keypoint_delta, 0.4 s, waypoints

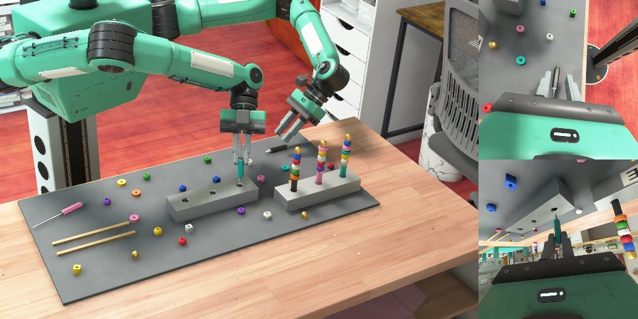R 42 921 1420, -2 67 -74, 100 0 -3, 14. L 160 976 1640, -60 74 -30, -45 -1 89, 30. Camera 1035, 2 54 84, 100 -4 0

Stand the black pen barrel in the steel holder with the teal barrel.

R499507498505501500496501501 L502509500502500497498500505
